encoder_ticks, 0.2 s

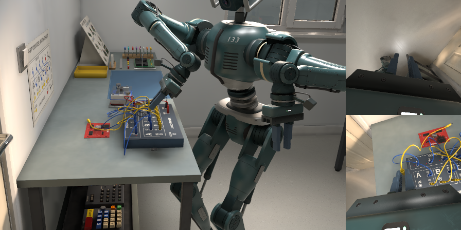R joints 115 1 -114 107 -101 88 -44, 439 -16 179, 54 -33 -78, -52 -85 0, 10. L joints 123 95 -115 120 -98 100 -81, 330 463 179, 4 17 -99, 97 -26 -1, 26. Torso joints 380. Base. Camera 1180 989 628, -60 -72 -36, -78 63 4
3351,2058,748,3264,900,3053,1543,10,3446,3132,737,3417,928,3186,1130,26,380,0,0,2048

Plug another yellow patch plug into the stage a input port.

3359,2032,715,3448,800,3061,1651,0,3446,3132,737,3416,927,3186,1129,26,380,0,0,2048
